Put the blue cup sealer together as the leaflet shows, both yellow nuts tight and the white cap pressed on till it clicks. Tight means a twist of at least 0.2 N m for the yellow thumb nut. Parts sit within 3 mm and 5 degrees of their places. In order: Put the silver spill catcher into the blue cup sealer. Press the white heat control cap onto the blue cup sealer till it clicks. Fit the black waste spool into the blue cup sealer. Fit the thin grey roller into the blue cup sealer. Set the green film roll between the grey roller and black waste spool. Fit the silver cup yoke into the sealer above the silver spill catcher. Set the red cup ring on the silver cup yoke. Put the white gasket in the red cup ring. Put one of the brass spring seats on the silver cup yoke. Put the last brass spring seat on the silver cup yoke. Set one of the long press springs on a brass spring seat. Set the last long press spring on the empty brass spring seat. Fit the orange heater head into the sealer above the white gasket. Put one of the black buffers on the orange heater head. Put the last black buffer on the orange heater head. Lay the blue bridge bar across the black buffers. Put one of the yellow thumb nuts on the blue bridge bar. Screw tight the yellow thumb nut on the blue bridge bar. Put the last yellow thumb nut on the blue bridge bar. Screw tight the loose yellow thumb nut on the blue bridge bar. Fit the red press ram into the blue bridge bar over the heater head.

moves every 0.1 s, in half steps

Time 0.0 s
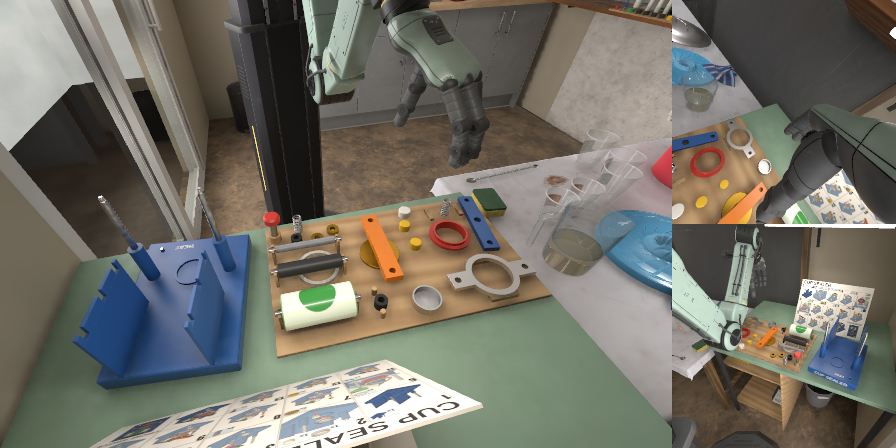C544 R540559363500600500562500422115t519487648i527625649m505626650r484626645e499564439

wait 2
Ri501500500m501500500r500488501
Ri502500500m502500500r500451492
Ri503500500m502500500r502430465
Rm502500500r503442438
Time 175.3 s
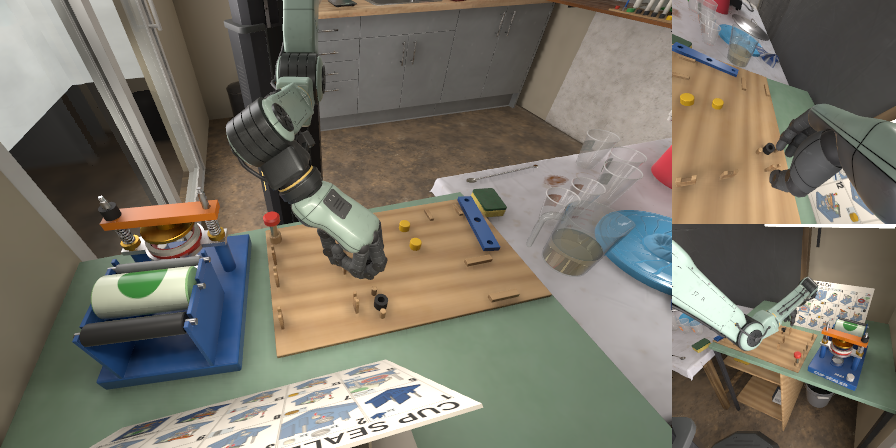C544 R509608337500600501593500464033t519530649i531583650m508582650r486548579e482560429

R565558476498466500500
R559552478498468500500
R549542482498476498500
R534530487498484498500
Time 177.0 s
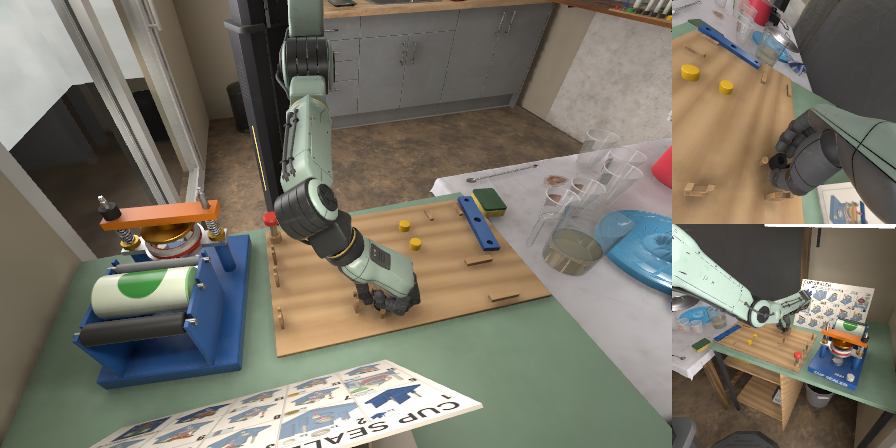C544 R522628332500600500599500487026t519533649i531579650m508579650r486548579e488549414

R500510500t500505500i500494500m500494500
Rt500504500i500494500m500494500
Rt500504500i500494500m500494500
Rt500499500i500499500m500494500
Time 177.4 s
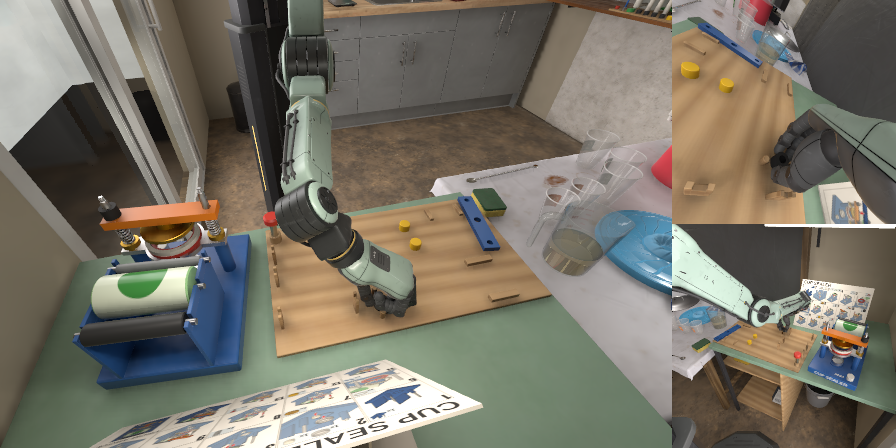C544 R522629332500600500599500487018t519536649i531574651m508572651r486548579e488549413

Rt500504499i500497499m500498499
Rt501510497i499495498m500497498r500500498
Rt501513497i499494498r500500496
hold
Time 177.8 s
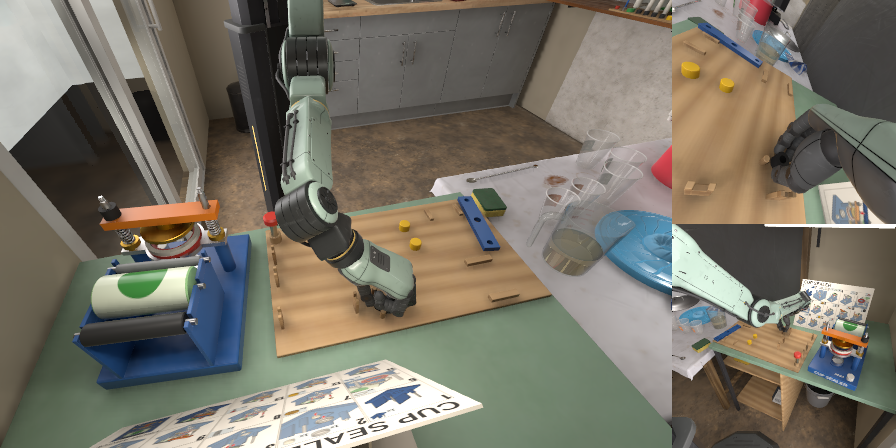C544 R522629332500600500599500487016t519537649i531573650m508572650r486548576e488549413

Rm499496498r500500497
Rr500500497
Rt502510497i499494498m500495498r500500497
Rr500501497
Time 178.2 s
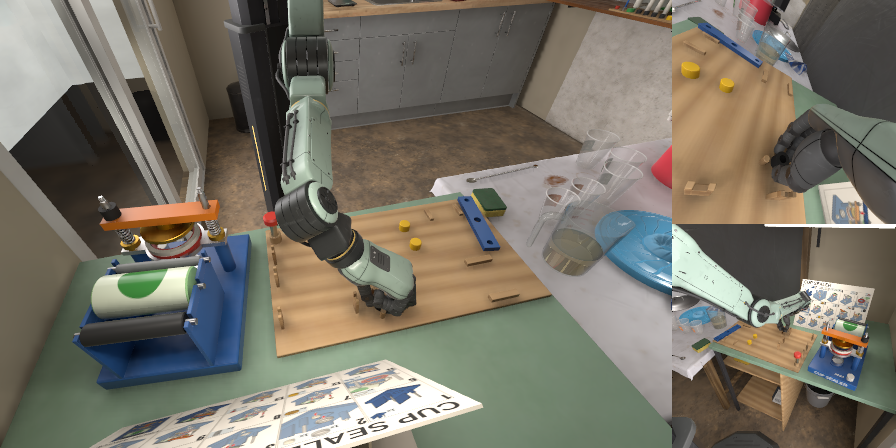C544 R522629332500600500599500487016t519537649i531573650m508571650r487549573e488549413

R500496500t502511497i499493498r500501497
R500476500
R500450500r500501497
R494426502
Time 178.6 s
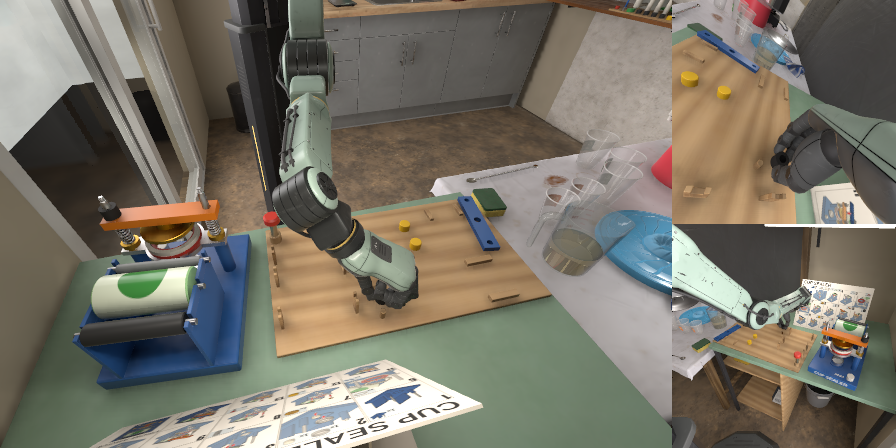C544 R522621332500600499599500487016t519537648i532573650m508571650r486550569e488551415

R486414505500502500500t502513497i498492498m499495498r500501498
R478426505502510500500t502514496m499494497r500502499
R472446507502520500500
R466462509502528500500i498491497
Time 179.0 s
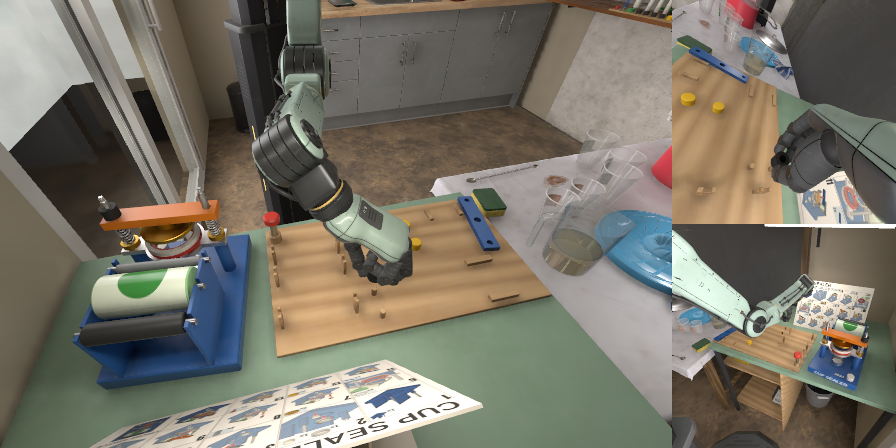C544 R517606333500600499597500477015t519538648i531573651m508571649r486552568e486555420

R462466511502534500500
R456464510500536500500
R450464512500536500500
R449464514502534500500
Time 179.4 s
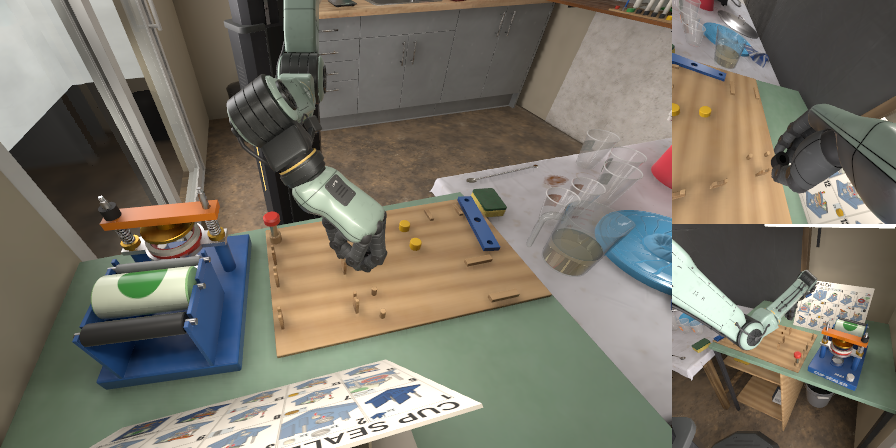C544 R508599335500600499589500454015t519538648i531573650m508571649r486552568e482560429

R448464512502534500500
R450462512500536500500
R449464514500536500500
R450464512500534500500
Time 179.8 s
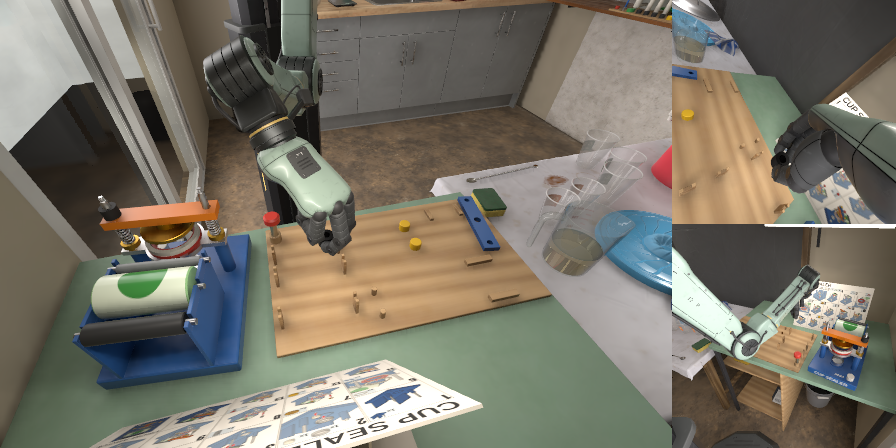C544 R495590339501600499570499429015t519538648i531573650m508571649r486552568e480564436

R450464512502534502500
R450462512502536502500
R450462512500536500500
R452462512500534500500
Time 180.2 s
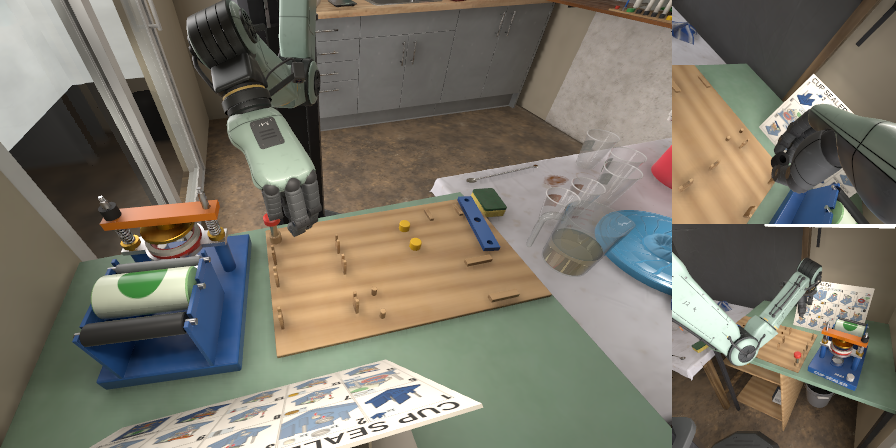C544 R484581341501600499548499412015t519538648i531573650m508571649r486552568e478565440

R452464512502534502500t502514496m500495498
R454468512502534502500
R456472510500536502500
R460476511500536500500
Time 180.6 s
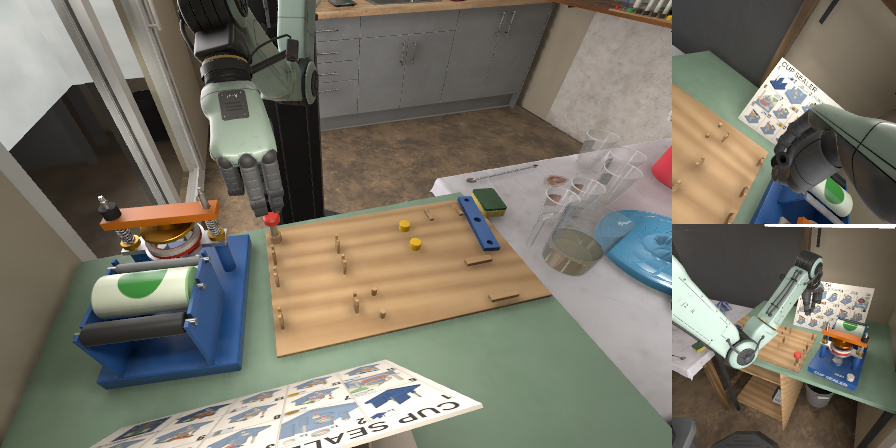C544 R473574344500600499522499403015t519538648i531573650m508571649r486552568e476566441

R464480511502534500500
R458480510502534502500
R450480512500534502500
R435484516500534502500
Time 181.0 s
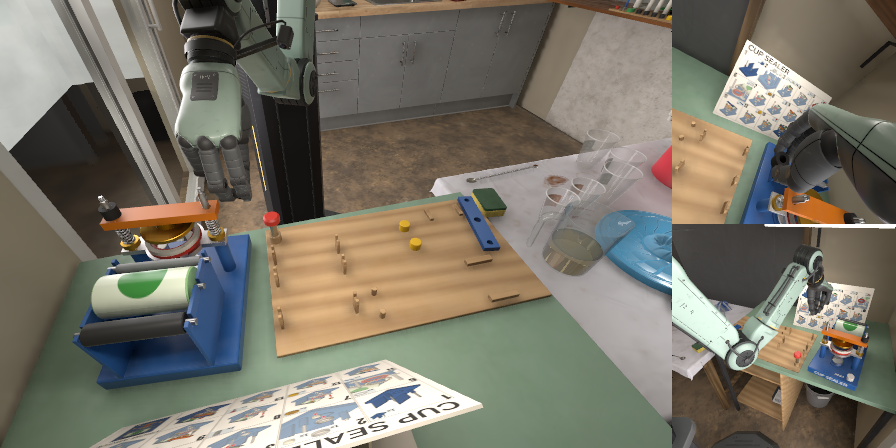C544 R465570346500600499499499400015t519538648i531573650m508571649r486552568e476566442

R425486519502534500500
R427492517502534500500
R435498514500532502500
R452502512500526502500
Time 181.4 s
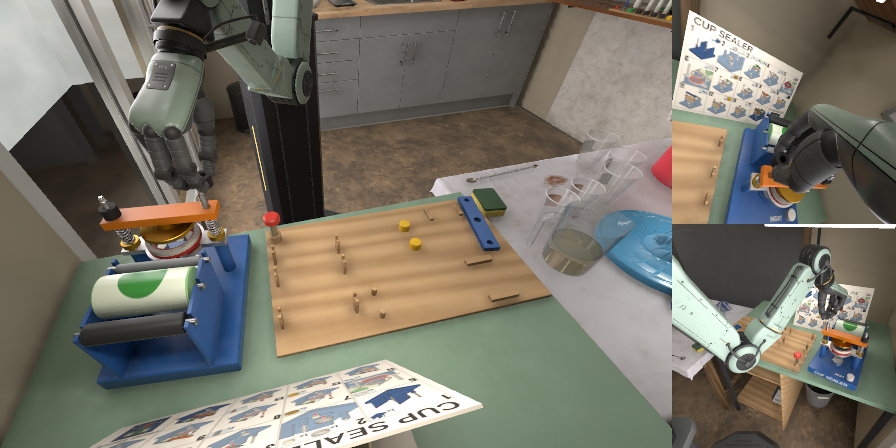C544 R447568350501600500471500404015t519538648i531573650m508571649r486552568e472566443

R470502509500518502500
R486502503500510502500
hold
R500500500
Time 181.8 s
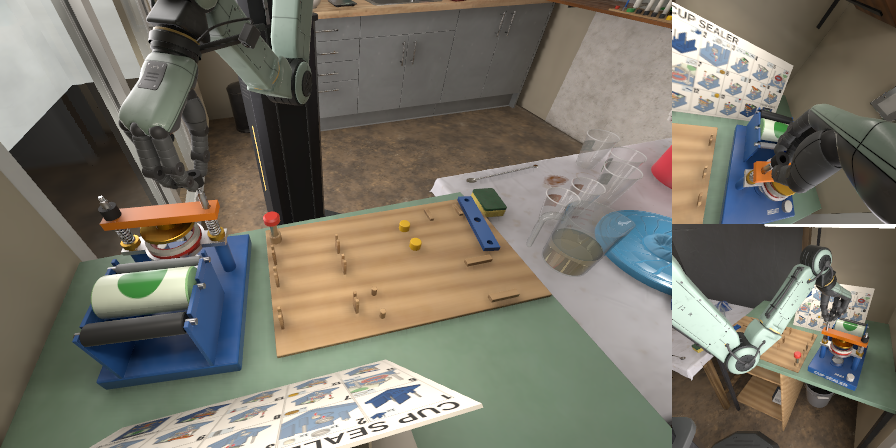C544 R445569351500600500465500406015t519538648i531573650m508571649r486552568e472566444

Rm500496499
hold
hold
hold
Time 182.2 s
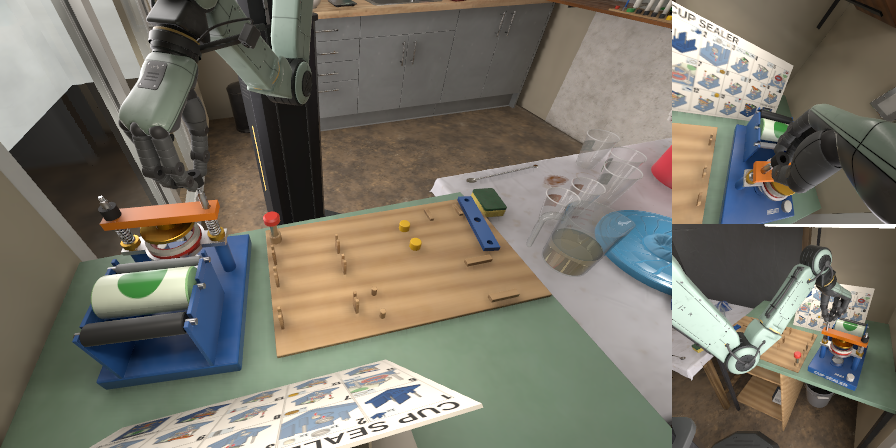C544 R445569351500600500465500406015t519538648i531573650m508571650r486552568e472566444

R502508500
R502516500
R502520500
R500518502
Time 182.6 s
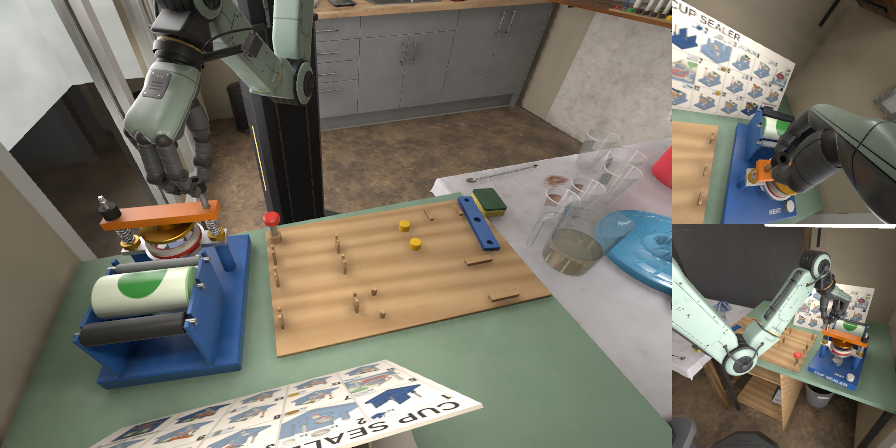C544 R445572351500600500465500406015t519538648i531573650m508571650r486552568e473567445

R500520502
R500522500
R500526500
R500528500
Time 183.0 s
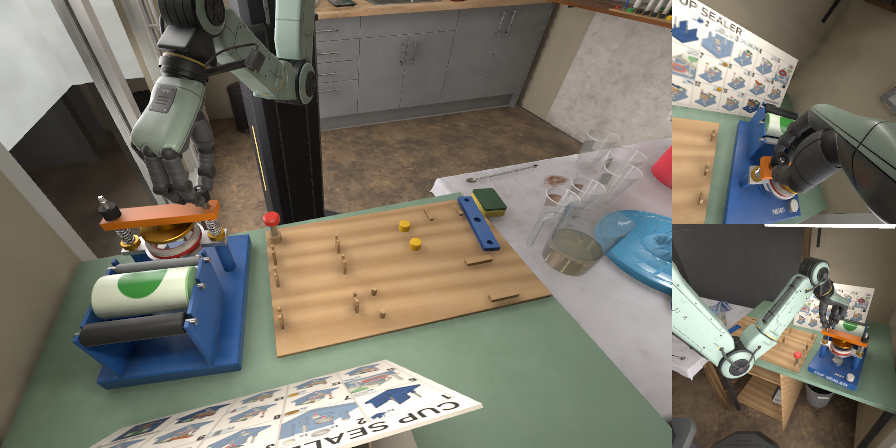C544 R445577351500600500465500406015t519538648i531573650m508571650r486552568e474568448

R500526500
R500520500
R500512500
hold
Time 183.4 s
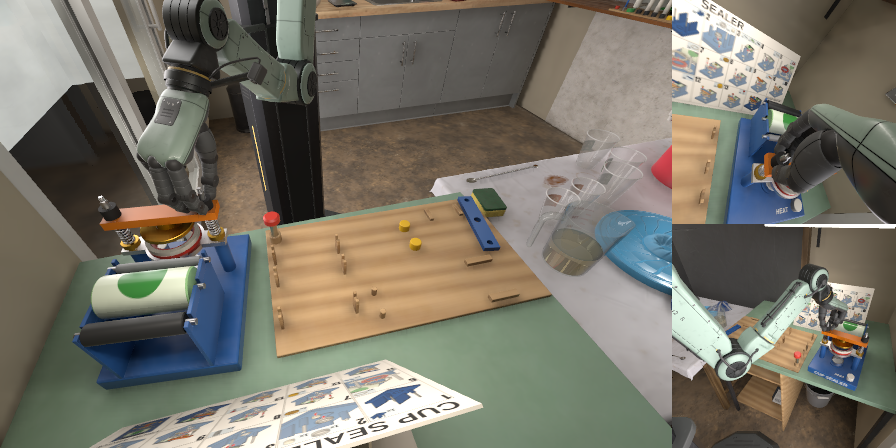C544 R445581351500600500465500406015t519538648i531573650m508571650r486552568e475569450

hold
Rt501507498i499495498m500498499
R500502500t500499500i500499500m500499500
Ri500501500m500501500
hold
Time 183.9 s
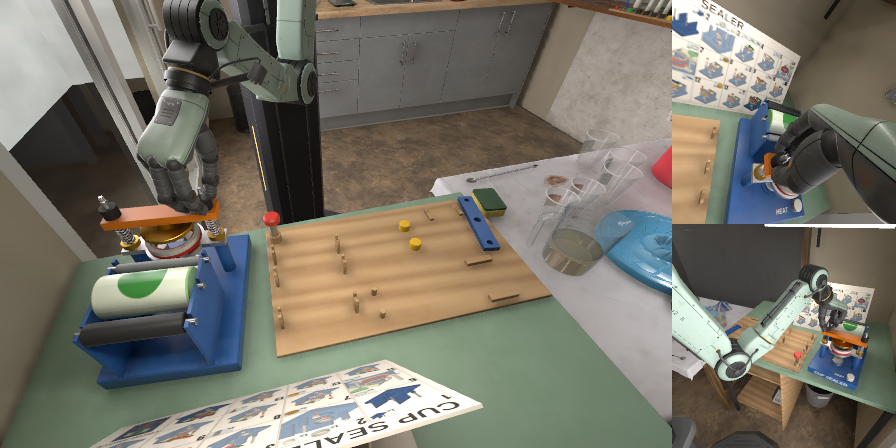C544 R445581351500600500465500406018t519536649i531574650m508572650r486552568e475569450

Rt501500500i500501500m500502500
R500502500t500499500i500501500m500502500
Rt500495500i500506500m500506500r500500501
Rt500494500i499507500m500508500r500498505
Rt500497500i500504500m500508500r500499506
Rt501500500m500506500r500499506
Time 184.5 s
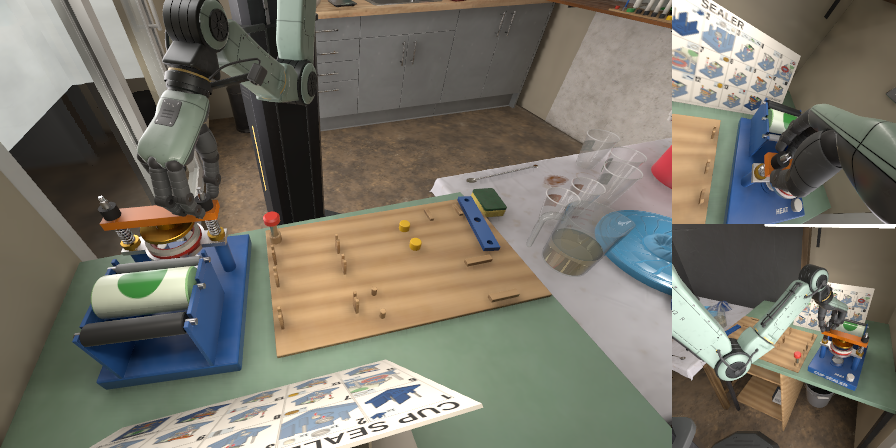C544 R445581351500600500465500406031t519530649i531581650m508580650r486551572e475569451

R500496500t501502500m501503500r500499506
R500474500m501500500r500498505
R500450500t500501500i500499499m500498500r500498504
R508434502m500497500
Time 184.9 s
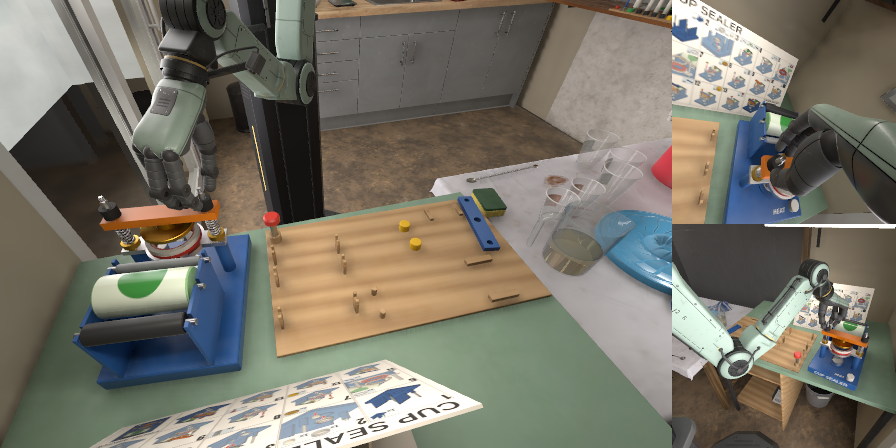C544 R445576351500600500465499406029t520532649i531580650m508582650r487549579e474568448

R518432505502498500500t500498500i500502500m500501500
R528454507502492500500t500494500i500506500m500505500
R540482509502484500500t500492500i500509500m500508500
R558506514500474498500
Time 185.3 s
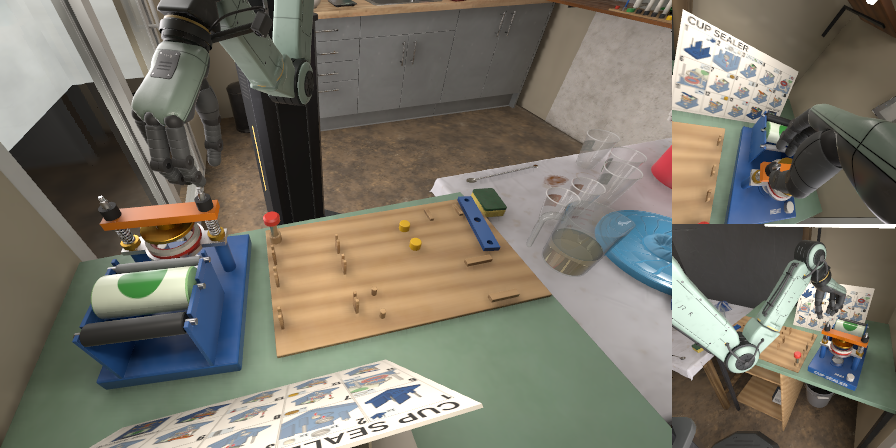C544 R449566352499600500469500405036t519529649i531584650m508584650r487548579e474567444

R571522519500466498500
R581532523500464500500
R589536525500464500500t500499500
R591538525500464498500
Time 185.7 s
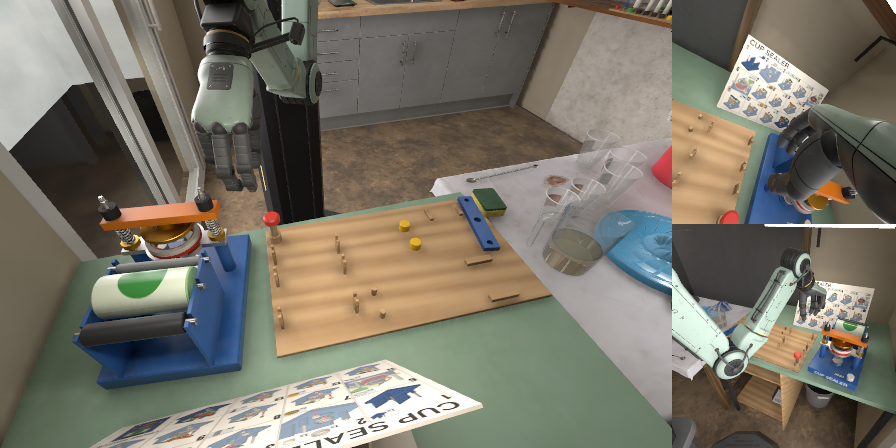C544 R468572358499600500497500400045t519524649i531589650m508589650r487548579e479570452

R591538525500464498500
R591536523500462498500
R593536525500462498500
R591538525500464498500
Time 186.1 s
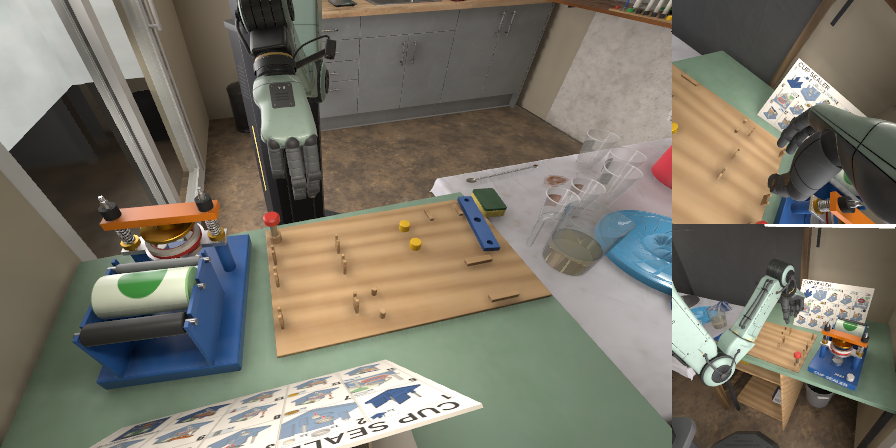C544 R486579362499600500522500402046t519524649i531589650m508589650r487548579e483572461

R591538525500464498500
R593538523500464498500
R593538525500464498500
R591536525500462498500
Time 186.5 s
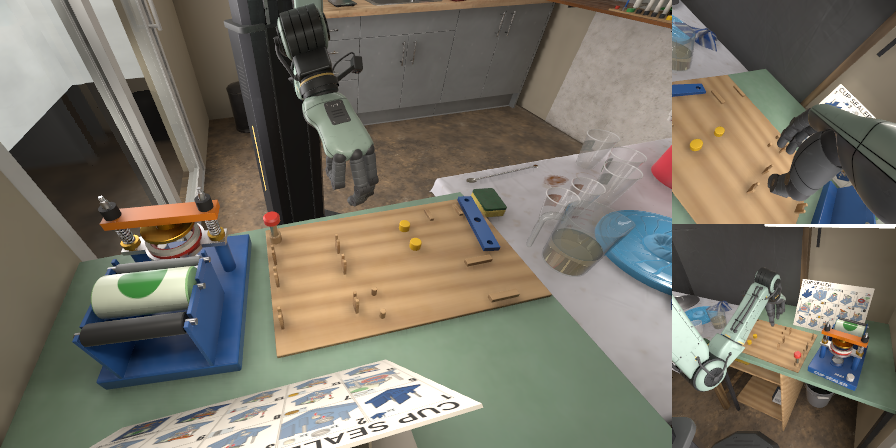C544 R510589369499600500551500414046t519524649i531589650m508589650r487548579e486573467

R591536523500462498500
R591538523502464498500
R591538525500464498500
R593538525500464498500
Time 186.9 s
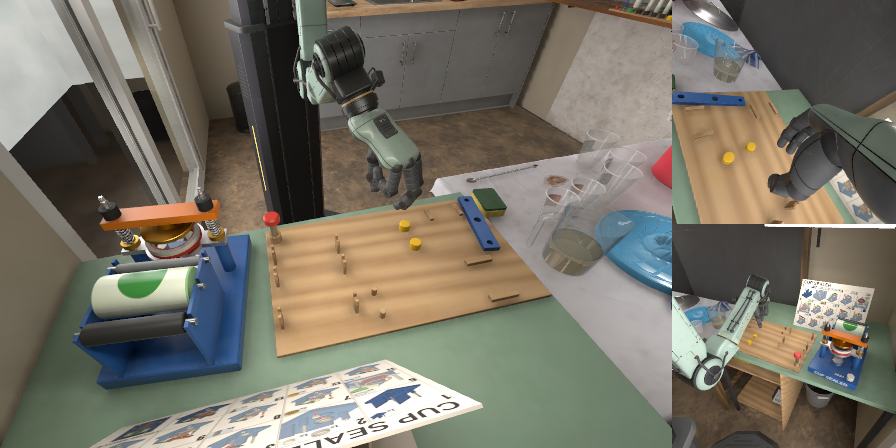C544 R530597374499600500574501432046t519524649i531589650m508589650r487548579e487573468

R591538523500464498500
R591536523500464496500
R593536523500464496500
R593536523500462498500
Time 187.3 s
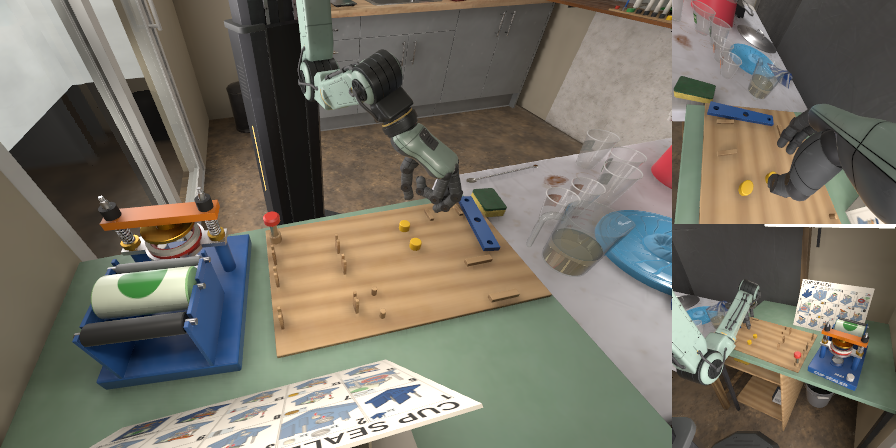C544 R548604379499600500588501452046t519524649i531589650m508589650r487548579e491573465

R591538523500462498500
R591536523500464498500
R593536525500464498500
R591536523500464498500
